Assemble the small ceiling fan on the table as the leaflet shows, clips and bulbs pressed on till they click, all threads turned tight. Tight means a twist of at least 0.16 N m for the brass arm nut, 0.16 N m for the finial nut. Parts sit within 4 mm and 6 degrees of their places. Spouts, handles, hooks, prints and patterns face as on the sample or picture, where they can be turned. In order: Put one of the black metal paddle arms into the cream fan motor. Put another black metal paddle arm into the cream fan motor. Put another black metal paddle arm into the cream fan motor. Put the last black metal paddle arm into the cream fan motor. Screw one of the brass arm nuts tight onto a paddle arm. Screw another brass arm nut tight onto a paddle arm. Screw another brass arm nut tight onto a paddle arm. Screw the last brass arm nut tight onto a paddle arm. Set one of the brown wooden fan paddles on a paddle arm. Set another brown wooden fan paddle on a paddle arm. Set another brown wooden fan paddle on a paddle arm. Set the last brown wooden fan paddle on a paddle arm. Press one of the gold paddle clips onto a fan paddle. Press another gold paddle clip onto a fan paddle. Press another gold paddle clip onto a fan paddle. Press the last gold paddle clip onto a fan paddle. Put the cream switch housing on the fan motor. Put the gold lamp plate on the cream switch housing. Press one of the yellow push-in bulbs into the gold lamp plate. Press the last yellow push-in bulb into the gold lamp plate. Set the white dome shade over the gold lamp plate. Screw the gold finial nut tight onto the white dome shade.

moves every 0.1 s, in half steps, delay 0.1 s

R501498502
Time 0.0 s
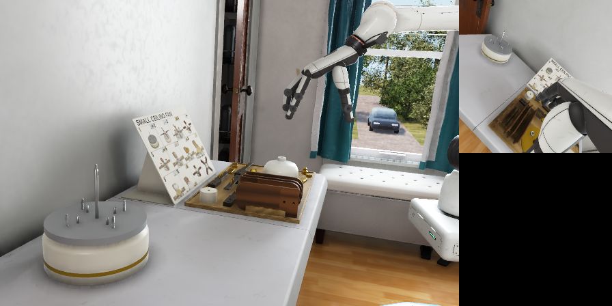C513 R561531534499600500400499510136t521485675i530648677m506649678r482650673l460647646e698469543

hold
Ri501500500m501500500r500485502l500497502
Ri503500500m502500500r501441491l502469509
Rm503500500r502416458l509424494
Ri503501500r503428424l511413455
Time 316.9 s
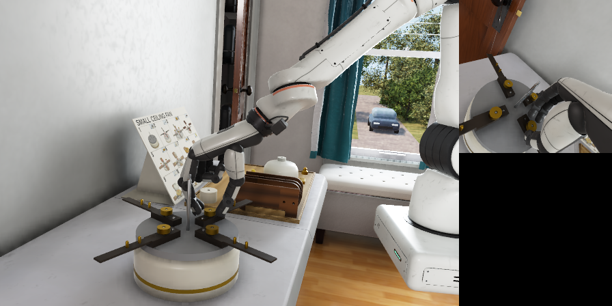C513 R491572454492600502401492513026t521542677i534590677m509590678r486557594l470555585e612451472

R503502503t500505500i500497500m500496500
R503502503
R503502503t500501500i500497500m500496500
Rt500499500i500497501m500496501
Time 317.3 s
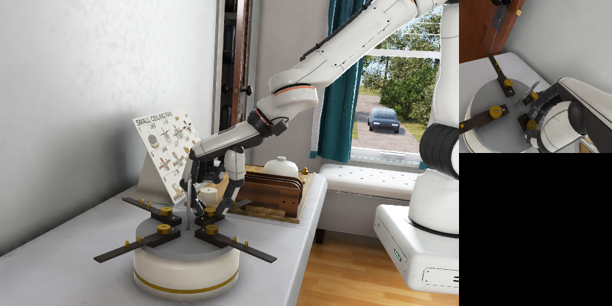C513 R492572455492600502401492513021t521545677i534588677m509586678r486557594l470555585e612451472

R503500501500504500500i500497501
R503500501500516500500i500496500m500497500
R502502499500532500500t501515496i498494498m499494497r500500498l500501499
R502502499499552498500t503529490i497488495m499488493r500500496l500500496
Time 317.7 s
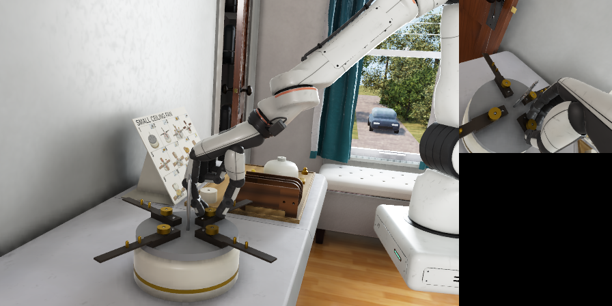C513 R492572455492600502403492522019t521544677i534585678m509583679r486557594l470555585e612451471

R500502500501564497500t504537486i497484494m499483492r500500496l501501496
R500500500502570499500t506535487i497484494m499483492r500500496l501501496
R497500499502572499500t509536486r500500496l501501496
R498500501501572497500t511535487r500500496
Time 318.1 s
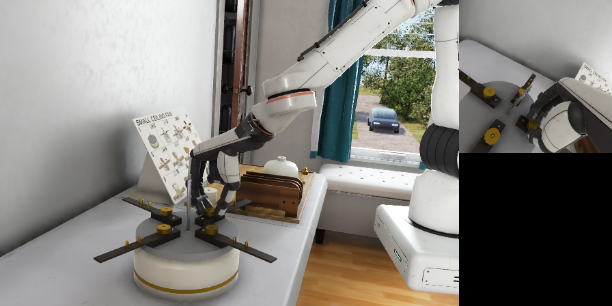C513 R492573454494600504424492564013t515548676i534582677m509583678r486557589l470557580e605453467

R501500502501568497500t513532488i498489496m499484492r500501496l500501497
R503502501501552497500t512528490i498493497m499484492r500501496l500501497
R503502503499538496500t513525491i499496498m499484492r500501496l500501497
R501502504499520496500t513522493m499485493r500501496l500501497
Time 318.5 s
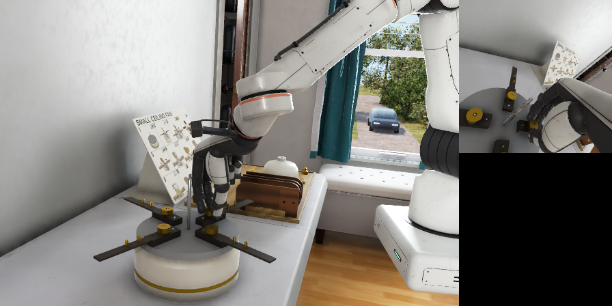C513 R491572454497600507457492590012t515549675i534580676m509585678r486558584l470558576e594458460

R501502504499508498500t514521493i498496498
Rt514523493i498495498m499484493r499502498l500501498
Rt515525492i498494498m500483492r499502498
Rt511520494i499495498m500487494
Rt504507498i500498499m500495498r500499500l500500501
Rt500499500i500501500m499500500r501499501
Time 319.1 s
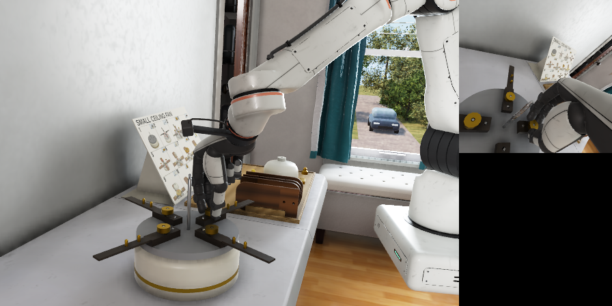C513 R491572454498600507461493592013t515549675i534580676m509585678r486560580l469559572e591459458

R501500504t500499500m499501500
Rt501498500i499503500m499502500
Rt501499500i500503500m500503500
Rt501498500i500504500m500504500
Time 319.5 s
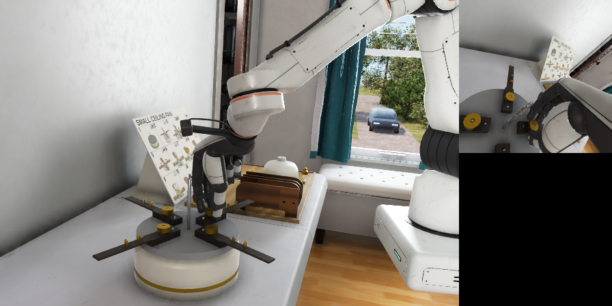C513 R491573454498600507462493592018t514545676i534583676m508586678r487559581l469559573e591459458

Rt501498500m500504501
Ri500501500m500504501
Ri500499500
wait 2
R500498500500498500500
R501498502500488500500
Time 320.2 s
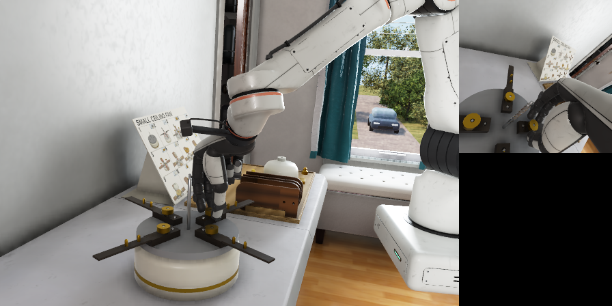C513 R491573454498600507462493592023t515544675i534585676m508590678r487559581l469559573e591459458

R503498501500474500500
R503498503499450503500
R503496503499430503500t502500501i500502501r500498504l501498503
R504496505498422501500t504500500i500504501m501499499r499498509
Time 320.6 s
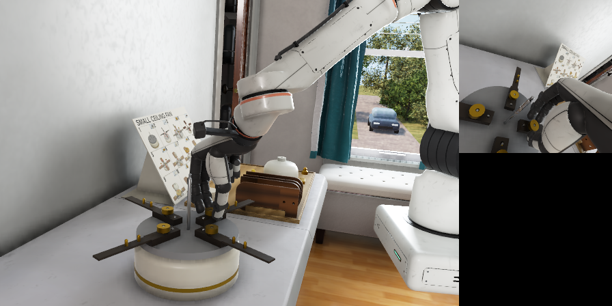C513 R491573454497600507444493582023t515544676i534585676m508591679r487559581l469559573e596456461

R504496505498420501500t504500500i500504501l501497508
R504494505497424503500
R503494503497436503500t501500500r500500503
R503496503497454503500
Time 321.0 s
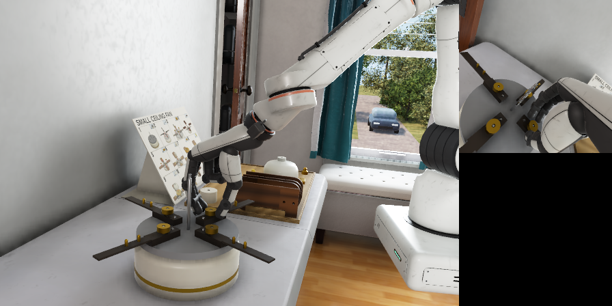C513 R491573455494600504407493537026t520542676i534589677m509590678r486557590l469556581e609452469

R501496504499470503500
hold
R501498502498496501500r500500501l501500501
hold
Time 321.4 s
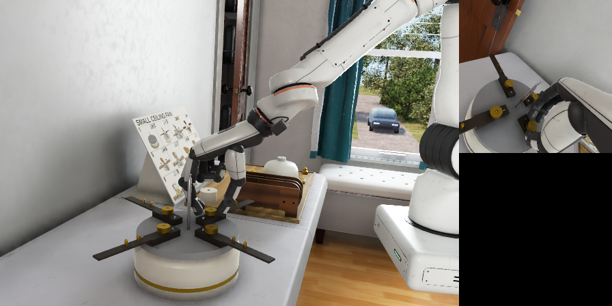C513 R492572455492600502401492514026t520542676i534589677m509590678r486557591l469556582e612451472

R501498502
hold
Rt501501501i500500501m500498501r500500502l500500502
Rt501504501i500497501m500496501
R503500501i500496500m500495500
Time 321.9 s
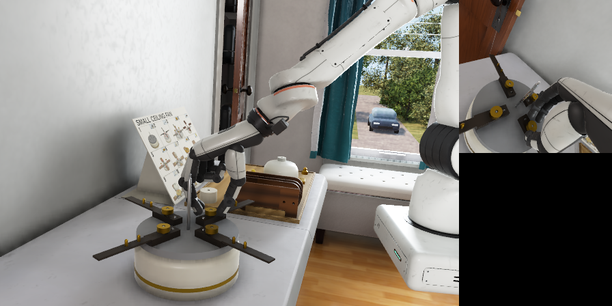C513 R492572455492600502401492513026t520542676i534589678m509590678r486557592l470555583e613451472

R505502502t501500500i500494500m500494500
R505502502t501509497i499497498m500497498r500500499l500500499
Rt502521493i498492497m500492496r500500496l500501497
R503500501500502500500t504533488i497487494m499487493l501501496
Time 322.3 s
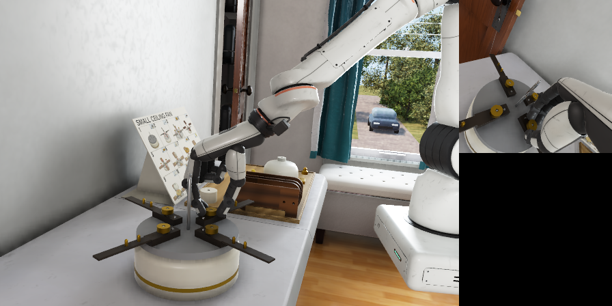C513 R492572455492600502401492513018t521545677i534584678m509584678r486557594l470555585e613451472

R501498502500516500500t504535486i497483494m499485493r500500496l501501496
R501498502502532499500i497483494m499485493r500500496l501501496
R498498501502550499500t505534487i497483494r500500496
R498498501502564499500t507534487m499484493r500501496l501501497
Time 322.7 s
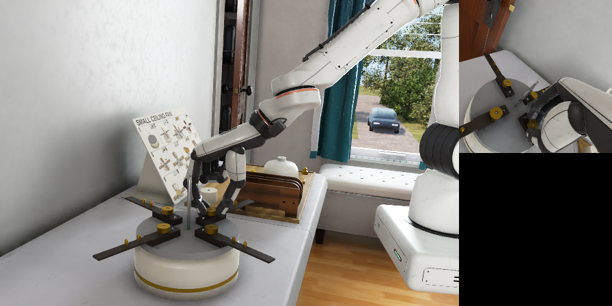C513 R492573455493600502403492525013t519549675i533583677m509583677r486557589l470557580e612451471

R499498503502572499500r500501496l500501497
R501498502502574499500t512533487i497486495m499484492r500501496l500501497
R498498501500572500500t513531489i497487495m500488494r499501496l500501497
R497498499501568497500t513528490i497488496m500492496r499501497l500501497
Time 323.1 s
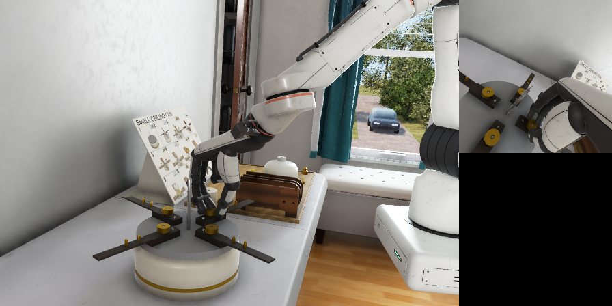C513 R492573455494600505427492568011t514549675i534583677m508580676r486558584l470558576e603454465

R497498499501554497500t515526491m500493496r499501497
R498498501501538497500t516524492i498490496r500502498
R501500502500522500500t513523492i498490496l500500499
R501500504500508500500t513524492m499489495r500502499
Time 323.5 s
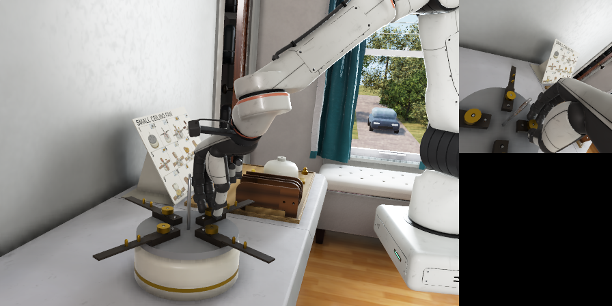C513 R492572454498600507459493591013t516549675i534582677m509584677r486559580l469559573e592458459

Rt514526491i497489496m499487495
Rt515529489i496487495m499486494
Rt515530489m500485494
hold
Rt516530489i497486495
hold
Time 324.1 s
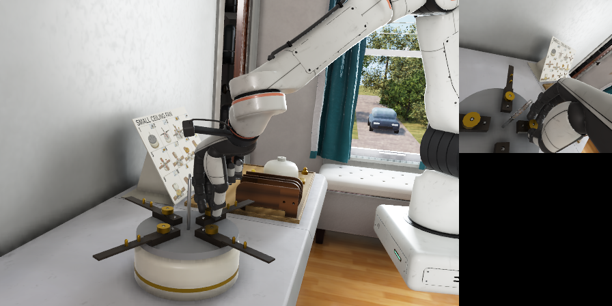C513 R492573454498600507462493592013t516549675i534582677m509584677r486561579l469559572e592459459

hold
Rt509517495i498493497m499492496
Rt501502500i499499500m500499500
Rt500499500i500501500m500501500
Rt500499500i500502500m500502500
R503500501t501499500i500502500m500502500
Rt501498500i500503500m500503500
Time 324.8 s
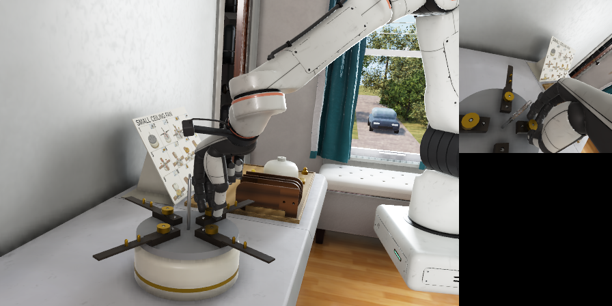C513 R492573455498600507462493592018t515546676i534584677m509586677r486561579l469559572e592459459

Rt501497500i500504500m500503500
Rt501497499
Rt501498500m500502500r500499502l500499502
Rt503499500r500499505l501498505
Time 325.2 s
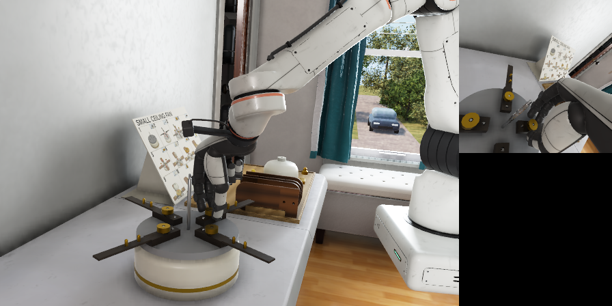C513 R492573455498600507463493592024t516543675i534589677m509589677r486561579l469559572e591459459

Rt504499501i500501500m500502500r500498505
Rr500498509l501498507
Rt502500501i499501501r500499506l500499505
Rm500500501r500500505l500500504
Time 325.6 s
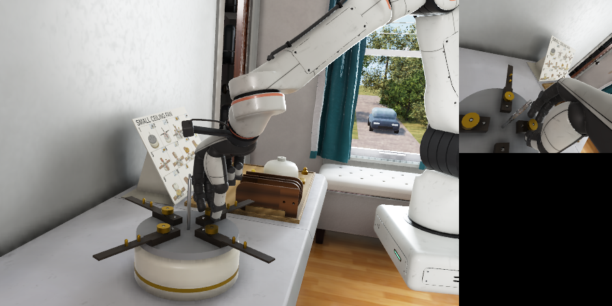C513 R492573455498600507463493592027t520542676i534589677m509591677r486558588l469556579e591459459

Rt501500500i500501500r500500503l501500502
Rr500500503l501500502
Rl501500502
Rt500499500i500501500m500501500r500499502l500500502
Rl500499502
Rm501502499
R501498502m501502500
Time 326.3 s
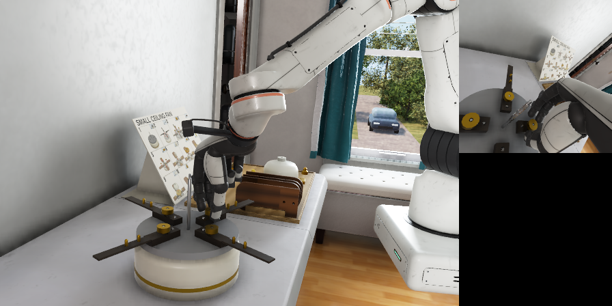C513 R492573455498600507462493592028t521542676i534591678m509591678r486557594l469556585e591459459

hold
R501498502m500500501
hold
Rm499499500
R501490502
R501474502
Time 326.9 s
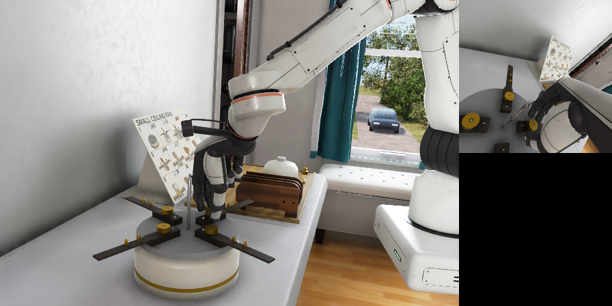C513 R492573455498600507462493592029t521542676i534591678m509592678r486557594l469555585e591459458

R503460503500502500500
R505456507497506499500
R509462518490518497500
R521470537480540497500
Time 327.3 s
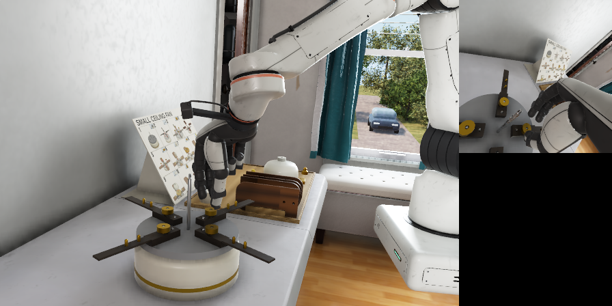C513 R492565455498600506466494594029t521541676i534591678m509592678r486557594l469555585e594458460

R531480552473558498500
R534486558471566497500
R536492559471570497500
R538494558471572498500
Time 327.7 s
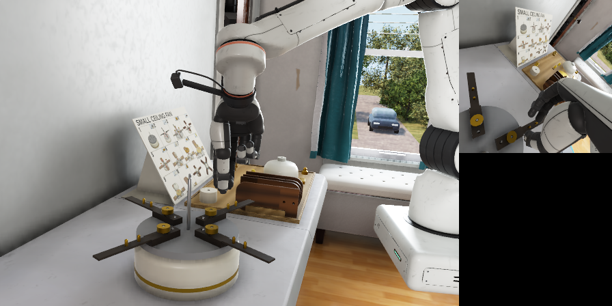C513 R498561465498599486508514599029t521541676i534591678m509592678r486557594l469555585e595456465

R540494557471572498500
R539496556473572498500
R538500554475572497500
R540500553475574497500
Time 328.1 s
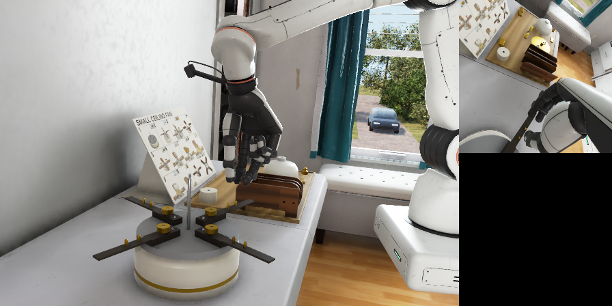C513 R506560476485594469557534575029t521541676i534591678m509592678r486557594l469555585e598455472

R543502554476574499500
R542502552476572499500
R541502548476572499500
R538502547476572499500
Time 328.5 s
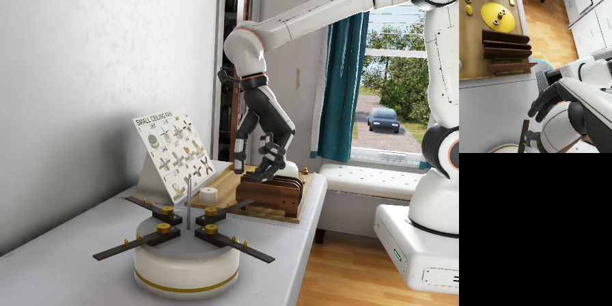C513 R514560487466588465586543526029t521541676i534591678m509592678r486557594l469555585e603453478

R540504547477572496500
R539504545477572496500
R539506545476572499500
R537506544477572501500
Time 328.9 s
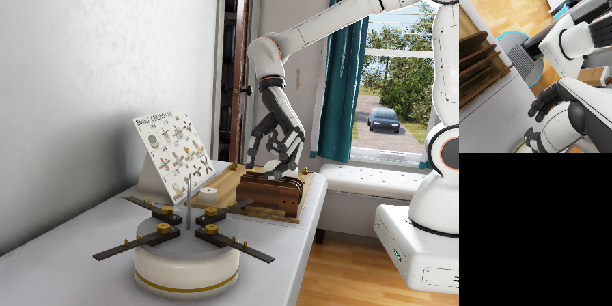C513 R521561497449582474585542468029t521541676i534591678m509592678r486557594l469555585e610452481

R536506542476570499500
R536508542476570499500
R536510542475570501500
R536512542475572501500
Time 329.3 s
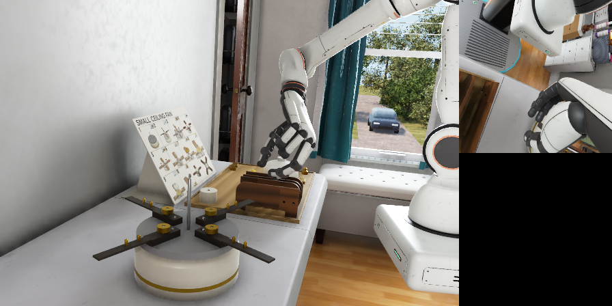C513 R528563507439579489554531422029t521541676i534591678m509592678r486557594l469555585e617451481

R534514542473572502500
R534516542473570502500
R531520541474566504500
R527524537476560505500
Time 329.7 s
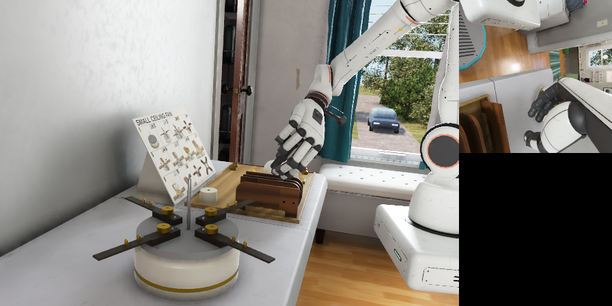C513 R535566517437577507504512401029t521541676i534591678m509592678r486557594l469555585e622450479

R522528528482548503500
R515528516490530502500
R507520506496514501500
R503510501
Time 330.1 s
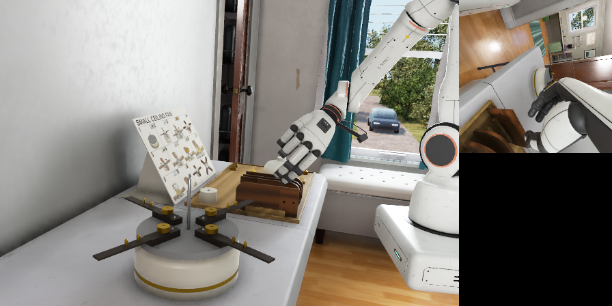C513 R540572523438577516473499404029t521541676i534591678m509592678r486557594l469555585e623450480

hold
hold
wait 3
R499500498
hold
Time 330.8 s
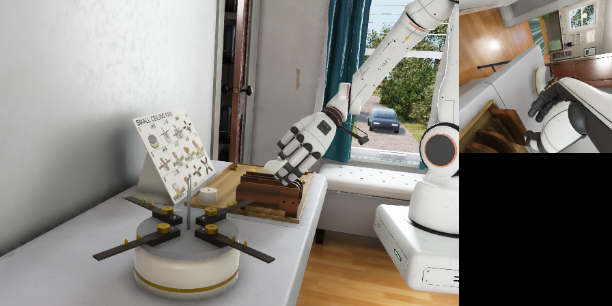C513 R540573523438577517473499404029t521541676i534591678m509592678r486557594l469555585e623450480

R499500498
hold
hold
R490514502t501504500i500496500m500495500
R478530504502500499500
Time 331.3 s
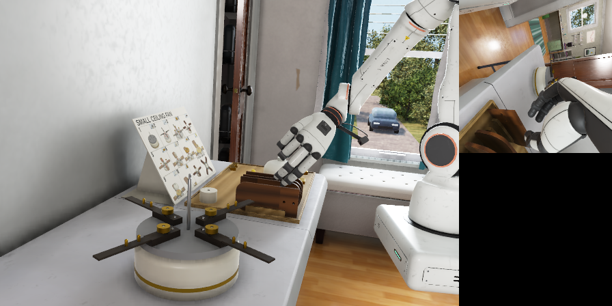C513 R539573523438577517473500404029t521541676i534591678m509592678r486557594l469555585e623450480

R469540508t500504500i500496500m500495500
R467540509t500501500i500499500m500499500
R475532508t501508498i499496499m500495498r500500499l501500498
R484520504t500501500i500499500m500499500r499500500l501500500
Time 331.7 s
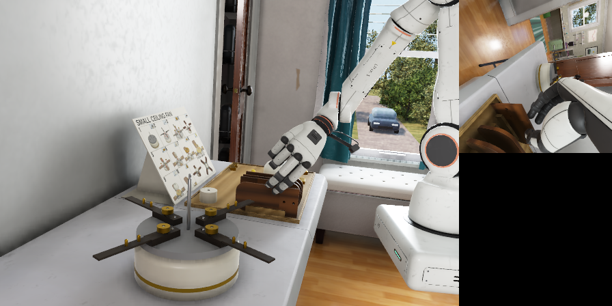C513 R533581524439577517473500404020t521546676i534587678m509586678r486557594l469555585e617452489

R494508502t500506499i499498500m500497499r500500499l501500499
R498502501t501515495i499493498m500492497r500501497l500501497
Rt500501500i500499500m500499500r500500501l500500501
Rt501508498i500496499m500496499r500501498l500500499
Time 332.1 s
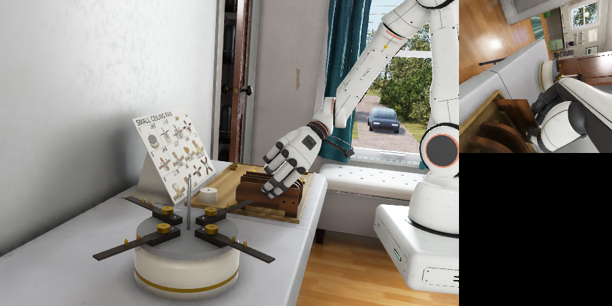C513 R531584525439577518473500404008t522553675i533584677m509582676r486557592l470555583e614453492

Rt499490503i501503502m500504502r500500502l500500502
Ri501499501
Ri501498501
Ri500495500
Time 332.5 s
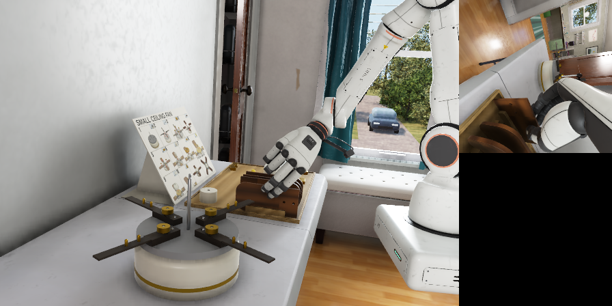C513 R531584525438577518473500404012t521550676i534583678m509583678r486557593l469556584e614453492

Ri500495500
Ri500495500
Ri500495500
Rt501506499i499499499m500498499
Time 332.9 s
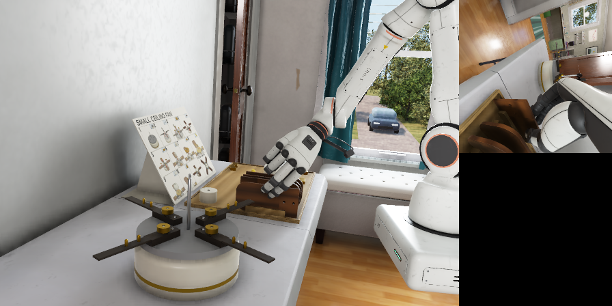C513 R531584525438577518473500404013t521546677i534577678m509585678r486557593l469556584e614453492

Rt501513497i498496498m500494498r500500497l501500497
Rt502519495i498494497m500491497r500500496l501501496
Rt501516495i498492497m500492497r500500496
Ri498490496r500500496l501501496
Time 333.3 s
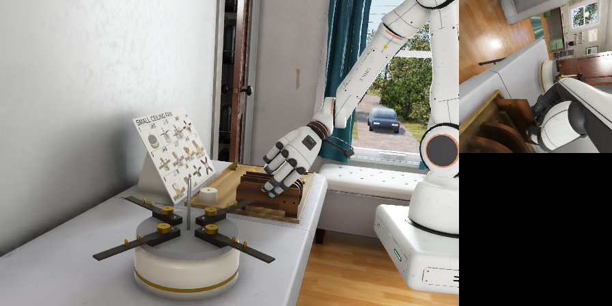C513 R531584525438577518473500404003t522554675i533576678m509579676r486557591l470556582e614453492

Rt501513496i498488496m499496499r500500496
Rr500501496l501501497
Rr500501496l500501497
Rt501514495r499501496l500501497
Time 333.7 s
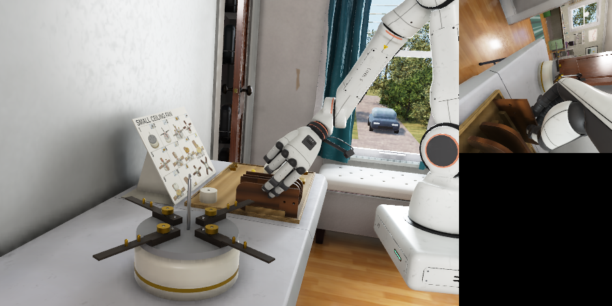C513 R531584525438577518473500404001t522554676i534575678m508577676r486557586l470557578e614453492

R502498499
R502488499r499501497l500501497
R500476500
R500458500
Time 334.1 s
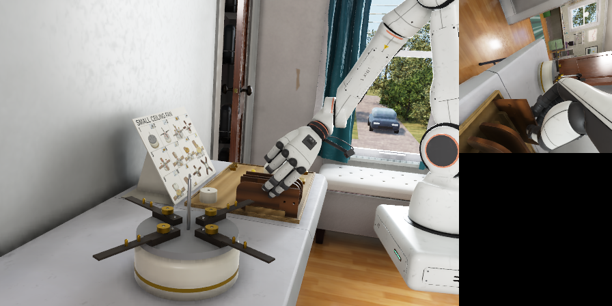C513 R531583525438577517473500404001t522554676i534575678m508577676r486558582l469559574e615453491

R500448500r500502498
R500452500
R500466500i497491496m500495497l500500499
R500482500
